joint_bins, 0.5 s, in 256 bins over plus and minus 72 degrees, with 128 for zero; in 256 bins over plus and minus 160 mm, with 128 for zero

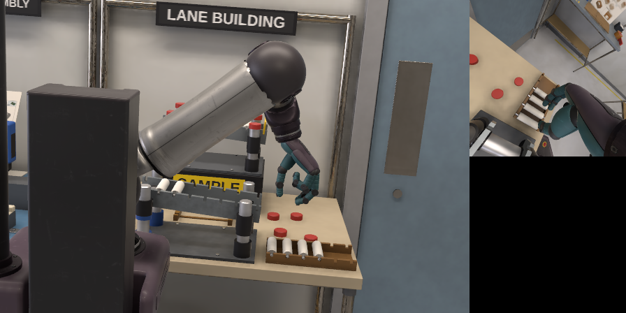R joints 96 51 80 99 -73 77 93, 387 -352 1008, 2 28 -96, -5 -96 -28, 30, tips 15 24 125, 24 70 125, 6 69 125, -10 40 66, -22 39 59. Torso joints 681. Camera -931 -210 1408, 97 -1 -23, 1 -100 7

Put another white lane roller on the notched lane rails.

125 144 113 120 113 117 124 81 128 128 128 128 128 128 128 128 128 128 128 128 128 128 128 128
